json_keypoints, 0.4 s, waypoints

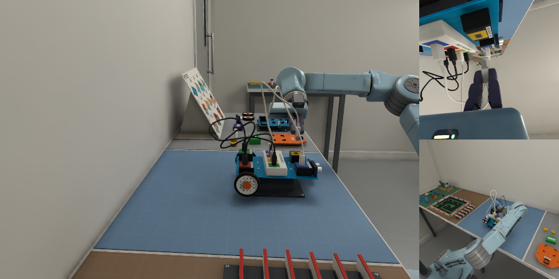R 445 -185 151, 0 82 -57, -100 1 0, 11. Base. Camera 609 675 376, 9 -95 -29, -100 -9 -1
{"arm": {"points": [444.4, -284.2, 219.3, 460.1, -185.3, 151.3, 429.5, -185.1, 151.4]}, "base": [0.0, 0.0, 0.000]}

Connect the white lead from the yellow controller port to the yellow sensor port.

{"arm": {"points": [445.6, -286.9, 197.5, 455.1, -187.2, 130.7, 435.1, -187.3, 130.8]}}
